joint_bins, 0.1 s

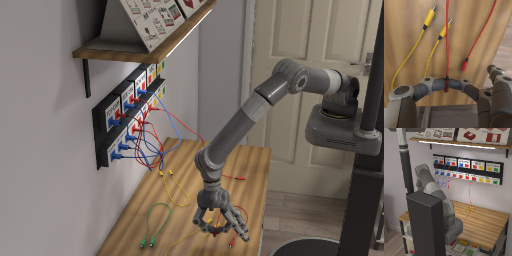R joints -66 64 -12 70 -138 -59 47, 377 596 838, -13 7 -99, -97 -20 12, 3, tips 0 -17 157, 30 98 176, 0 9 160, -30 104 173. Torso joints 825. Base. Camera -7 1846 1852, 32 -85 -42, -93 -36 1

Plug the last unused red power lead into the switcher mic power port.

128 123 127 133 129 128 128 0 128 128 128 128 128 128 128 128 128 128 128 128 128 128 128 128
